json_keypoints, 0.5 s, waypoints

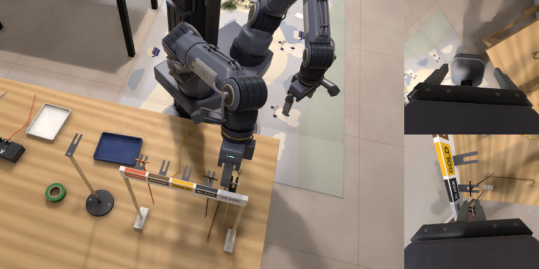R 557 -472 1131, 25 -34 -91, -54 73 -42, 14. L 445 -25 932, 0 0 -100, 0 -100 0, 110. Camera 766 -743 1871, -39 35 -85, 64 77 3
{"right": {"points": [526.8, -431.7, 1239.8, 566.2, -484.7, 1138.2, 547.7, -459.6, 1123.7]}, "left": {"points": [445.2, -25.0, 1051.6, 444.9, -89.8, 931.5, 444.8, 40.2, 931.8]}}

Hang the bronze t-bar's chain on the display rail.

{"right": {"points": [522.5, -427.5, 1247.8, 562.0, -480.7, 1146.3, 543.5, -455.6, 1131.8]}, "left": {"points": [445.1, -24.9, 1051.7, 444.9, -89.8, 931.6, 444.9, 40.2, 931.7]}}
